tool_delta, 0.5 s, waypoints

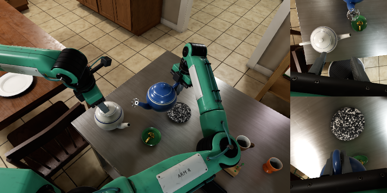R 152 677 557, -22 97 -14, 54 0 -84, 12. L -144 553 398, 21 97 13, 52 0 -86, 58. Camera 811, 1 79 61, 100 -2 0

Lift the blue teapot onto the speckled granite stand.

R598539515500499501488 L460496478500498500500
